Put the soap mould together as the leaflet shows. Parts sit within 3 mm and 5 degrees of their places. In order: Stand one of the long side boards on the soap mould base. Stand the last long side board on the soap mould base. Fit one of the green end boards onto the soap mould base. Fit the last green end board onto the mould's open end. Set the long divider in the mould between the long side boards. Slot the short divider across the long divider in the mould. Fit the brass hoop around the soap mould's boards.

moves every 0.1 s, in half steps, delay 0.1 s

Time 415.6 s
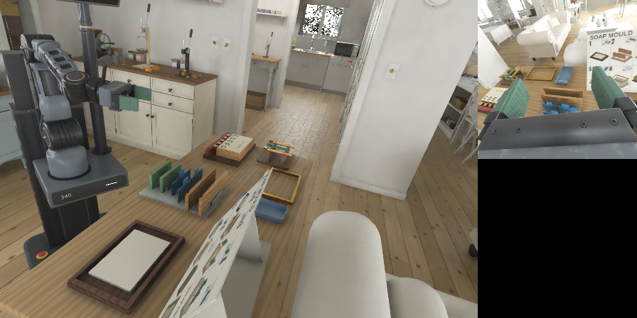C527 R435567459599508493493503400094e324548520

hold
R500496500
R500488500e500488500
R500474500e500472500
R500464500e500460500
R500454500e500458500
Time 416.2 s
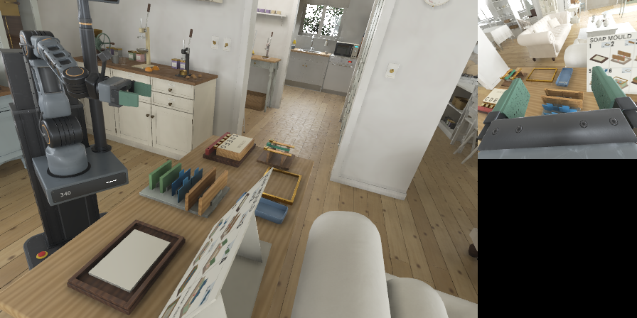C527 R435563459599508493493503400094e324545520

R500448500e498458501
R500450500e498458501
R500458500e500458500
R500460500e500458500
R500460500e500458500
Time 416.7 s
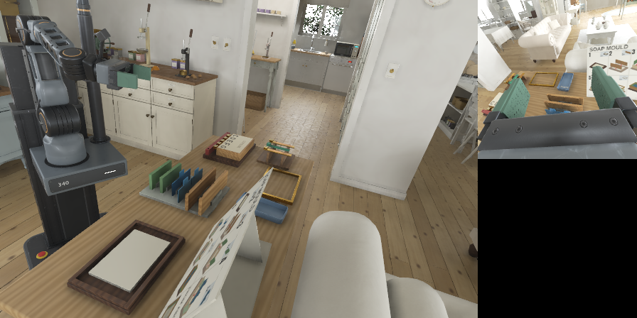C527 R435550459599508493493503400094e324534520

R500458500e500458500
R500456500e500458500
R499458498e500458500
R499460498e500458500
R500460500e500458500
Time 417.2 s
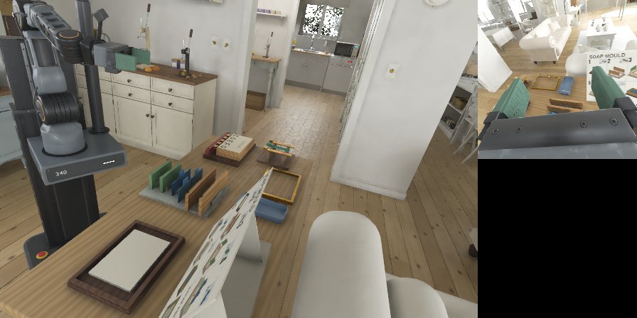C527 R435538459599508493493503400094e324522520

R500458500e500458500
R500458500e500458500
R500464500e500458500
R500476500e502462499
hold
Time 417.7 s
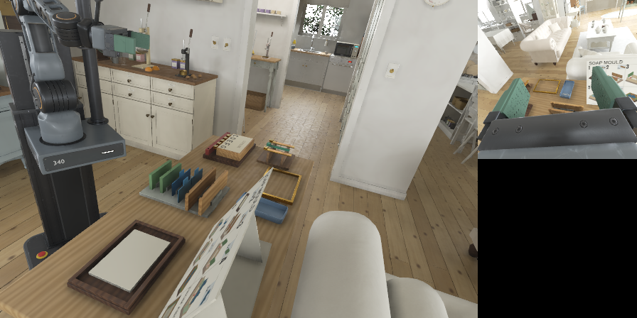C527 R435527459599508493493503400094e324510520

hold
hold
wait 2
R500498500
B500500504
B500500513
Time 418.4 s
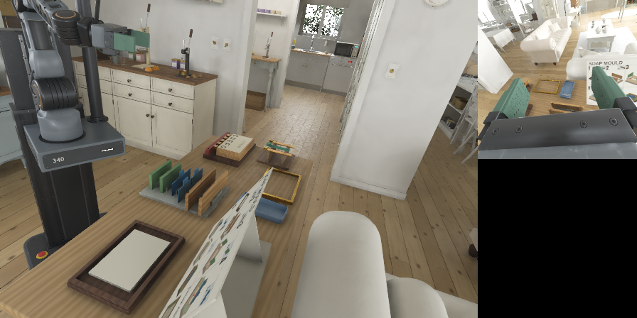C527 R435527459599508493493503400094e324508520

B500500525
R501500502 B500500535
B500500544
B500500553
B500500561
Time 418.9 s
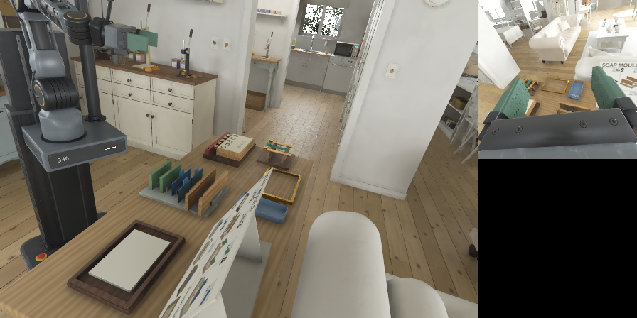C527 R440527470600508503503503400094e324508519

R501498502 B500500567
B500500571
B500500575
B500500578
R500500500 B500500579
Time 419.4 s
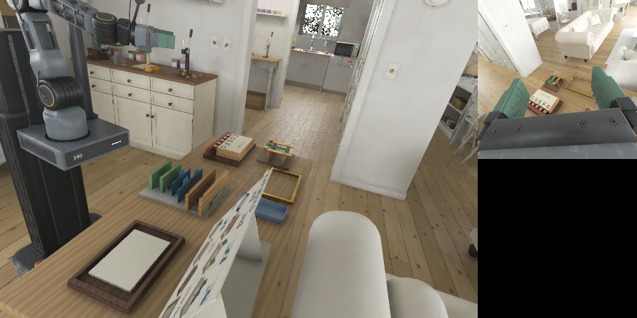C527 R449527500595508529529503404094e324508518

B500500578
B500500575
B500500572
B500500567
B500500560
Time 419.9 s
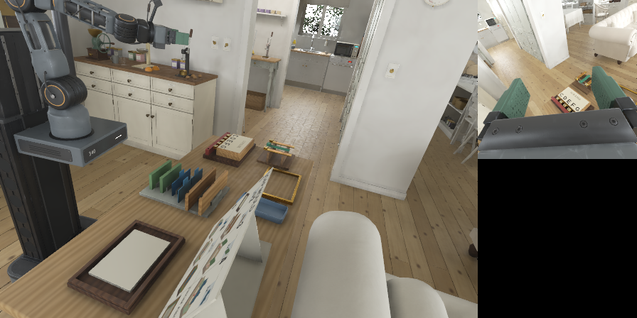C527 R449527536583508555555503417094e324508517

B500500552
B500500544
R501500497 B500500535
B500500524
B500500513
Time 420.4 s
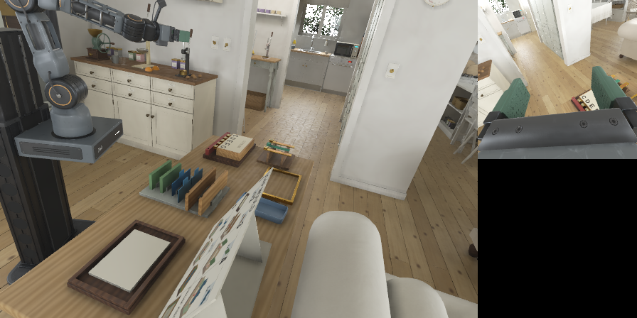C527 R443527558571508570570503429094e324508516

R501500497 B503500504
B514500500
B529500499
B541500500
B545500500
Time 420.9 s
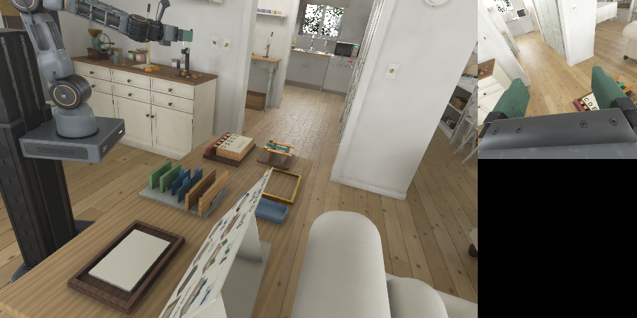C527 R448527561569507572572503430094e331508516

B541500500
B529500500
B513500500
hold
hold
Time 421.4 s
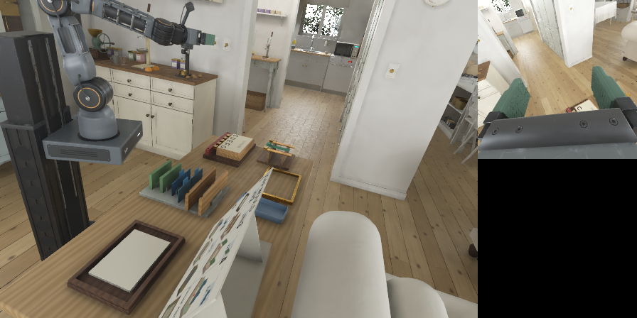C527 R467527561569508572572503430094e349508516

R500500500
hold
hold
R500506491493500499460
R503518477486498498460
